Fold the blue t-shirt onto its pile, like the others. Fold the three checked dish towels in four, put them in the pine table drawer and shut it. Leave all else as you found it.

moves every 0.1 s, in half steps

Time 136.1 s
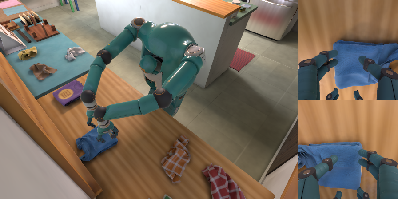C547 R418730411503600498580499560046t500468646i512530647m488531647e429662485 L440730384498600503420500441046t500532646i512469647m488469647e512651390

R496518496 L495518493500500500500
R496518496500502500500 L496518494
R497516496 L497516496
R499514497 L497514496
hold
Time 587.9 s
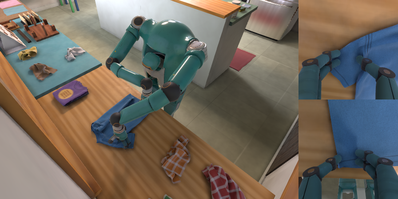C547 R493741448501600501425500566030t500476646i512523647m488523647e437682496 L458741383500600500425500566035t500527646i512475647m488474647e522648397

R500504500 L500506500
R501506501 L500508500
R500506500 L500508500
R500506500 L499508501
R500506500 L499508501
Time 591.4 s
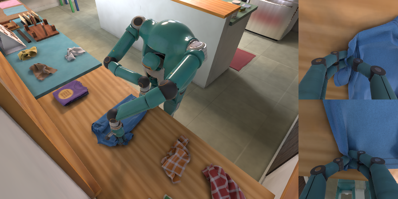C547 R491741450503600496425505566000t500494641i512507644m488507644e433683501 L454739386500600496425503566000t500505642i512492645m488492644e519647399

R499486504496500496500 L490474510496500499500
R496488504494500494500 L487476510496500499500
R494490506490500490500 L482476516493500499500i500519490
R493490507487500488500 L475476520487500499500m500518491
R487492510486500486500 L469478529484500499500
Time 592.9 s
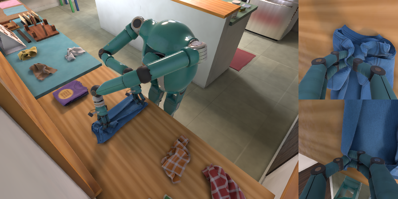C547 R483739458533588465433547557000t500494642i512507644m488507644e417689535 L428736408508590458427534559000t500505642i512492645m488492644e492652432

hold
Rm500481491 L501500499499500501500
Rt500521487i500482491
hold
hold
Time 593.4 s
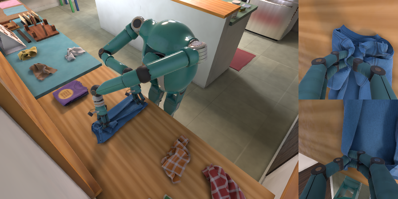C547 R483739458533588465433548557000t500494642i512507645m488507645e417689536 L428736408508590457426535558000t500505642i512492645m488492644e491653434

hold
L500502500
hold
hold
L500502500
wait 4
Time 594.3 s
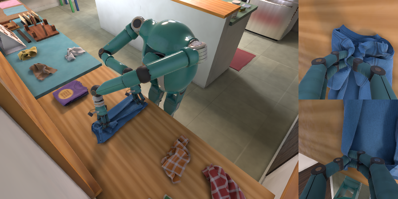C547 R483739458533588465433548557000t500494642i512507645m488507645e417689536 L428737408508590457426535558000t500505642i512492645m488492644e491653435

R503500497499500499500 L507500493501500501500
R506500497 L512498487506500503500
R506500497 L514498486509500505500
L510500490507502507500t500482489i500517491m500516492
Rt500515492i500487494m500486494 L506500494506502506500t500487493i500513494m500512495
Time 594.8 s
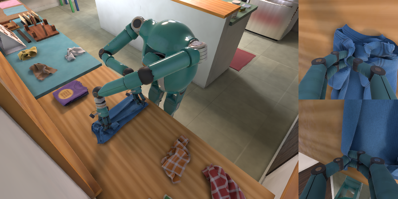C547 R484739457533587465433548557000t500494642i512507645m488507645e417689535 L430736406505592461426530560000t500505642i512492645m488492644e494649427

R500498500501500501500t500502499i500498499m500498499 Lt500489495i500511495m500510496
R499498501503500503500t500492503i500506502m500506501 L499498501503500503500t500494498i500508497m500507498
R497498503503500503500t500489503i500508502m500509501 L500500503504500504500t500504501i500499500m500498500
R497500503503500503500t500487503i500510502m500511501 L500500500t500512503i500492501m500491501
R497500503503500503500t500493501i500506501m500506501 L499500501503500503500t500511503i500493501m500492501
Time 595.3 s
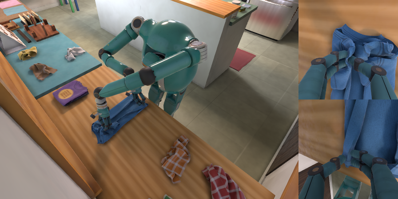C547 R483738458532589467432546558014t500484645i512514647m488515646e417689534 L430736406501593464425525561003t500510643i512490645m488490645e495648424

R496498504503500503500t500495500i500506500m500505500 L499500504506500503500t500513502i500489501m500489501
R494498506503500503500t500497500m500504500 L497498503t500506501i500494501m500495501
R493500504503500503500t500496500i500505500m500505500 L497500503503502503500t500508500i500492500m500493500
R493500504503500503500t500496500i500504500 L497500506504502504500t500504500i500496500m500496500
R494500506503500503500t500495500i500505500m500505500 L496500504t500507500i500493500m500493500
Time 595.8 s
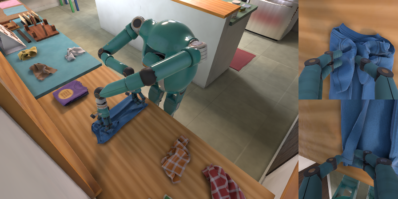C547 R482738459529590469431542559027t500477646i512522647m488522646e416687533 L429736407498595467425520563028t500524645i512478647m488478646e496647423

R493500507503500503500 L494500506503500503500
R490500507507500507500 L490500513504502507500
R489500509512500511500 L485498519504502513500t500501500
R487502510513500512500 L478498526505502515500
R483504514514500514500 L470500535506502514500
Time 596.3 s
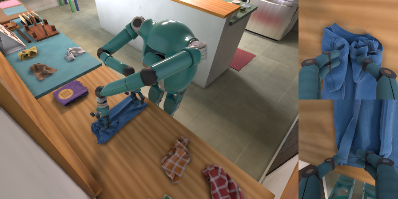C547 R479738461522594476429533562035t500474646i512525647m488525646e416685530 L425736411490595471424512564038t500528645i512473647m488473646e497646422

R481504517514500514500 L465498539506502514500
R476502516513500512500 L467500540506504514500
R476502516513500512500 L472498532506504514500
R475500517513502512500 L479496524506500514500
R473488516511510508500 L490484516509492511500
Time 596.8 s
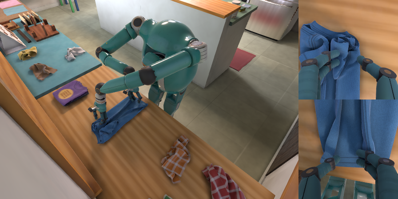C547 R473739466512598487426518565035t500474646i512525647m488525646e415681527 L418735420479595476425500566038t500528645i512473647m488473646e496646424

R471474513510518507500 L499472513513484510500e507472487
R465462511509522505500 L503462511514480508500
R461458509510522504500t500499500i500501500 L506460511514480505500
R458460506506524503500 L509462505513478501500
R453466502501526501500m500501500 L511468497513476498500
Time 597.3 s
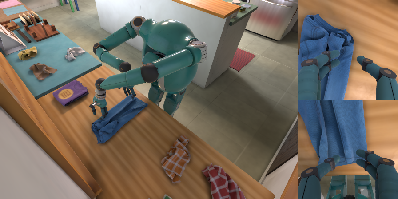C547 R462729469505600494440508580036t500473646i512526647m488525646e411674529 L418726423475595483415487551038t500528645i512473647m488473646e498638420

R449468498499526501500 L517472488511474497500
R445468494499526501500t500499500i500501500 L524472481511474497500
R439470491499528501500 L529472475510474498500
R436472489499528501500m500501500 L535474467510474498500t500501500i500499500m500499500
R430472483499526501500 L542476460511474497500
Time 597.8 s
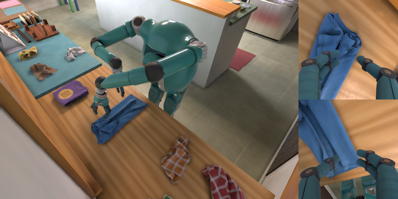C547 R447721468502600491463508592037t500472646i512527647m488526646e407668536 L425718418480597487405484527038t500528645i512473647m488473646e504633413

R426472479499526501500t500499500i500501500m500501500 L547478451511474497500
R422472475499526501500 L553480445511474497500
R419474472499526501500m500501500 L557482441511474497500
R413476469499526501500 L562484435511474497500
R416480469499526501500 L562488435510476496500
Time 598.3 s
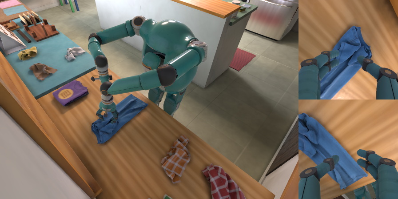C547 R425713461499600490486509599039t500471646i512527647m488528647e405662537 L440713403485599493401485501039t500529645i512472647m488472646e518628402

R447488480499516501500 L539492457506486497500
R483496492
hold
hold
R500500500 L500500500
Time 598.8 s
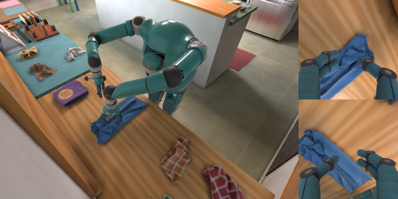C547 R418712458497599490493510599039t500471646i512527647m488528647e405661536 L445712398487599495401486494039t500529645i512472647m488472646e522628399

hold
B504501500
L500500500 B514505501
R499502499 B524509502
B526510503
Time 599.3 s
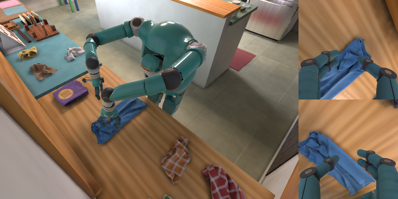C547 R415712451497599490493510599039t500471646i512527647m488528647e402660531 L442711391486599494401486494039t500529645i512472647m488472646e520627394

B517506502
hold
hold
hold
hold
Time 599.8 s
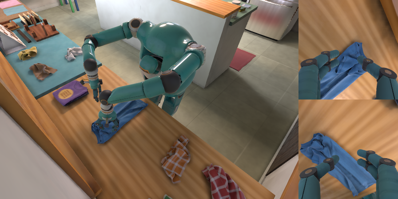C547 R414711449497599489492510599039t500471646i512527647m488528647e400660527 L441711389486599494401486494039t500529645i512472647m488472646e518627390

hold
hold
hold
hold
hold
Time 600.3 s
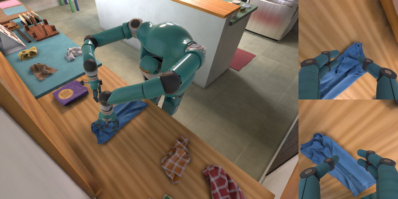C547 R414712448497599490492510599039t500471646i512527647m488528647e400661527 L441711388487599494401486494039t500529645i512472647m488472646e518627390

R497506480501512499500i500501500 L493506499503488497500m500499500
R492512462504524496500t500499500m500501500 L486510500506476497500t500501500i500499500
R490516456504530496500 L483516503507470496500
R491516458504530496500t500499500i500501500 L484518502507470496500m500499500
R492514456503530494500 L483516503506470497500
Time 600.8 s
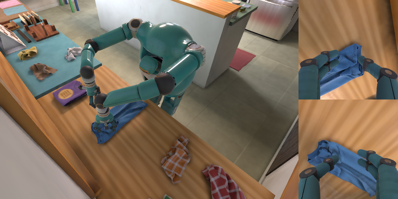C547 R412715439499600493515507599041t500470646i512528647m488528647e403662517 L437715389491600497405491471041t500530645i512472647m488471646e513631392

R492516456503530494500t500499500i500501500m500501500 L484514502504470496500t500501500i500499500
R491516458504530496500 L484516502506470494500
R491516458504530496500i500501500m500501500 L483518500507472496500i500499500m500499500
R492516456503530497500 L483518500507472496500
R492518456503530497500t500499500m500501500 L484516502506470497500t500501500i500499500
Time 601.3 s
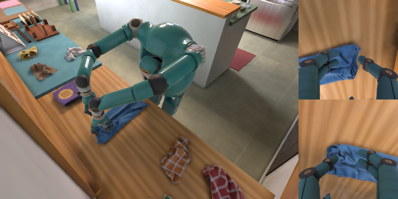C547 R409719427502600497543502590043t500470646i512529647m488529647e409663505 L433720389496600501416497445043t500531645i512471647m488471646e506637397

R490516456503530497500 L484516502506470497500
R491516458503530494500i500501500m500501500 L486516500507470496500m500499500
R491516455503530494500 L484516502507470496500
R492516459503526497500 L484514502506474497500
R495510476501516499500 L490510502503484497500
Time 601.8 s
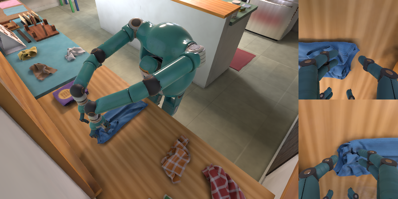C547 R407724416506600499565497576044t500469646i512530647m488530647e418663490 L429724389499600507433504425044t500531645i512470647m488470646e500644403

R498504493
hold
hold
hold
hold
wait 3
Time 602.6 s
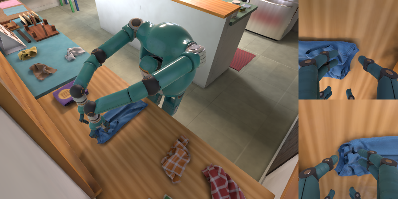C547 R407724416506600498566497575044t500469646i512530647m488530647e419662489 L429724389499600506434504425044t500531645i512470647m488470646e499645405

B504500500
B513500500
R499502499 B521500500
B520500500
hold
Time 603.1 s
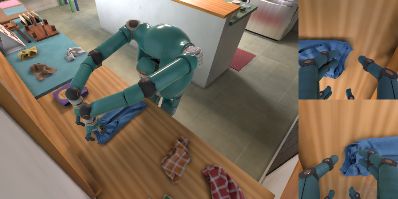C547 R402724410506600498566497575044t500469646i512530647m488530647e414663485 L424724384499600506434504425044t500531645i512470647m488470646e494645400

hold
hold
hold
hold
hold
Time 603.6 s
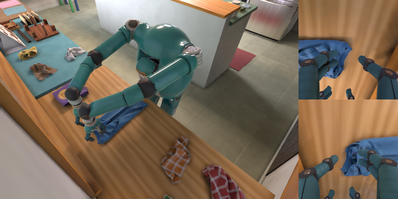C547 R402724411506600498566497575044t500469646i512530647m488530647e414663484 L424724384499600506434504425044t500531645i512470647m488470646e494645400

hold
hold
hold
hold
R506510497501500499500i500499500m500499500 L503512500m500501500
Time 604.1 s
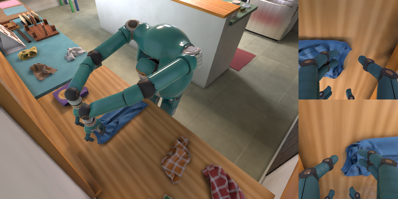C547 R402724411506600498566497575044t500469646i512530647m488530647e414663484 L424724384499600506434504425044t500531645i512470647m488470646e494645400

R514518497503500497500t500501500 L509524503501500499500t500499500i500501500m500501500
R516526498503500497500t500505499i500496499m500497499 L511532503503500497500t500495499i500504499m500503500
R511528497503500497500t500501500i500499500m500499500 L509532503t500498500i500502500m500502500
R508530497504500496500t500504499i500496499m500497499 L506532503501500499500t500494499i500505499m500504499
R507530498t500499500i500500501m500500501 L503532500503500497500t500501500i500499500m500501500
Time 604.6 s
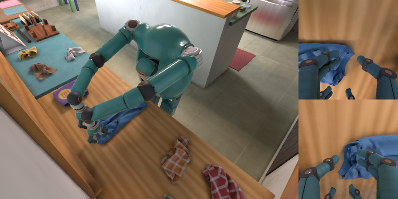C547 R405731410509600501565493575039t500471645i512528646m488528646e418665481 L426732385501600508434506425038t500528645i512473646m488472646e494650400

R503530500503500500500i500501500 L501530501i500499500
R500530500i500501500 L499528501499500499500m500499501
R501530499501500501500 L500528500
R500530500 L500526500499500499500
R500518500501500501500 L500516500499500499500
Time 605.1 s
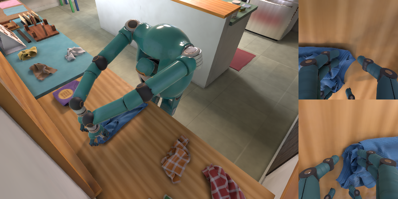C547 R406739410509600503565492575040t500471645i512528646m488529647e423667478 L426739385502600508434508425040t500529645i512472646m488472647e491657405

hold
hold
hold
R500502500
hold
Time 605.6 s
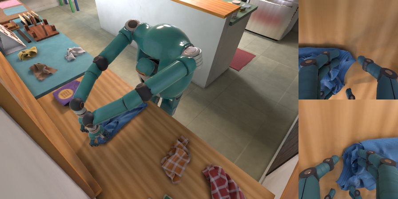C547 R405739410509600504565492575040t500471645i512528646m488529647e423668477 L426740385503600508434508425040t500529645i512472646m488472647e491658405

R500502500 L500504500
R500504500 L500506500
R500506500m500499499 L500508500
R500506500 L500508500
R500506500 L500508500
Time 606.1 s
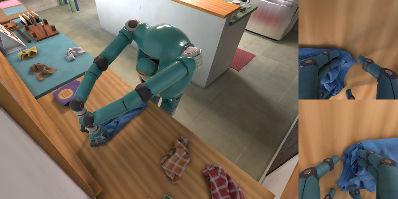C547 R405740410509600504565492575040t500471645i512528646m488528646e424668477 L426742385503600508434508425040t500529645i512472646m488472647e491659406

R500506500 L500508500
L500508500
R501504499 L500508500
R501504499i500501501m500500501 L500508503
R500504500 L500510503
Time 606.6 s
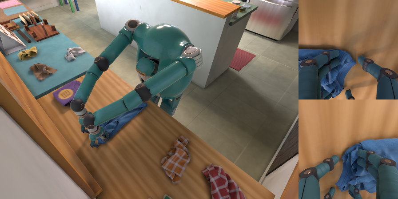C547 R406741410509600504565491575040t500471645i512527646m488528646e425668477 L426743385503600508434507425039t500529645i512472646m488472647e490660408

R500506500 Lt500500501
Rt500503500i500499500m500498500 Lt500498501i500502501m500502500
R500506500t500506499i500495499m500495499 L503508503t500494499i500505500m500506499
Rt500502500i500497500m500497500 Lt500485496i500512498m500513497
R501504501t500504499i500497500m500496499 L504508504t500476491i500519494m500520494
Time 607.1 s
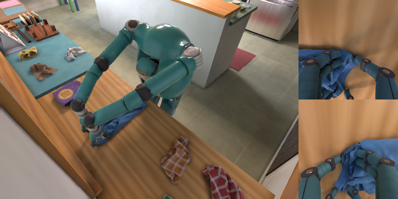C547 R406742411509600504565491575033t500475645i512524646m488525646e425669477 L427743386503600508434508425022t500519643i512479645m488480645e491660407

Rt500512497i500491498m500490498 L503506503t500477491i500520494m500520494
R501504501t500503501i500497501m500496501 L501502501t500482493i500516495m500517495
Rt500502500i500498500m500498500 L501500501t500491498i500510498
R500502503t500512496i500490498m500490497 L504502501t500495500i500506500m500507499
R501506504t500525489i500481494m500480493 L503506503
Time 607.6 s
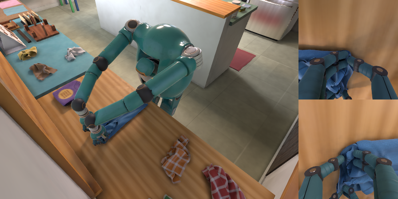C547 R407742411509600504565491575011t500487642i512515644m488515644e423669479 L428743387503600508434507425000t500506640i512492643m488492643e492658404

R501506504t500525488i500480493m500479492 L503506503t500495499m500506499
R501504504t500517491i500483494m500483494 L504508504t500493498i500507498m500507498
R501504504t500515492i500484494m500485494 L506508506t500490496i500509497m500509497
R503506503 L506508506t500487493i500511495m500512495
Rt500516492i500484494m500485494 L506508506t500482490i500515493m500516493
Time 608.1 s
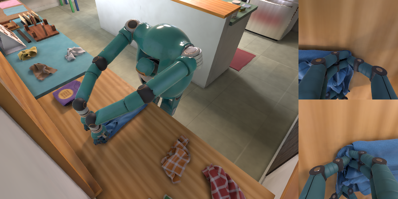C547 R408742412509600503565492575000t500495640i512509643m488508643e421670481 L428743388502600507434507425000t500507641i512493643m488493644e493657402

R501506504i500484493 L504508504t500481489i500516492m500516492
R503506506t500517491 L504508504m500516492
Rt500518490i500483492m500484493 L506508506t500481489m500517492
hold
hold
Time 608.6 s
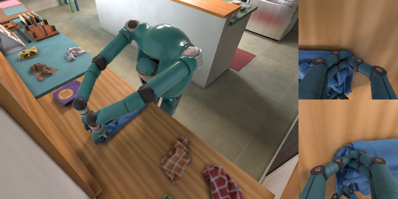C547 R408742412509600503565492575000t500495641i512508644m488507644e420671482 L429743389502600507434507425000t500506641i512494644m488494644e494656401

Rm500484492 L501506501
hold
Ri500483492
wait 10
R501494504496500504500 L504494501496500504500
R504484507492500509500t500519489 L506480503492500509500
R506476508487502510500 L507468504492500511500
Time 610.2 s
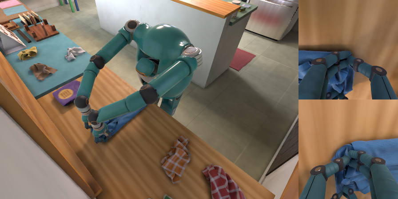C547 R408740413504600499566498575000t500495641i512508644m488507644e416671486 L430740389498600503434501425000t500506641i512494644m488494644e497652397

R507472510487502510500m500483492 L509466506493500510500t500480489i500516492
R507472510489500509500i500482492 L510468507493500510500
R510474510489500509500 L510472510493500510500
R509474511490500507500t500519489i500482491 L510472510493500510500t500480488i500517492m500518491
R510474513492500506500 L511472511494500509500
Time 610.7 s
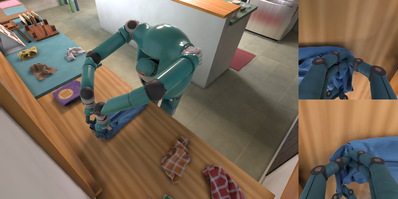C547 R411731416496599488566512575000t500495641i512507645m488507644e408670496 L432731391488599496435489425000t500506642i512494644m488494644e503639390

R511474514493502507500m500483491 L516474513494500509500
R513474515493502507500t500520488i500482491 L516474515494500509500
R513474518492500506500m500482491 L516474518494500509500
R514474520490500507500 L519474521493500507500
R516474521492500509500 L520476522493500507500i500517491
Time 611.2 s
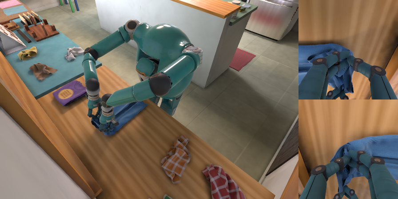C547 R414724420488597480565523573000t500495641i512508645m488507644e403669503 L436724396480597489436479426000t500506642i512494644m488494644e509628388

R516476521493500507500 L520478522494500509500
R509486514 L513486513
R504496504i500481491
L500502500
L500502500500500500500
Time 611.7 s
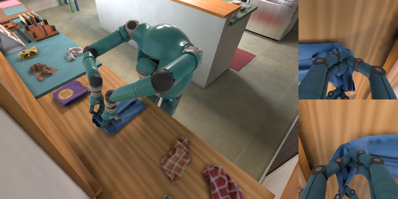C547 R416721422486596478564526572000t500495642i512507645m488507644e402668506 L438721398477596488437475427000t500506642i512494644m488494644e511623387

hold
hold
L500502500
R500502500 Lt500479488
L500504500
L499504499
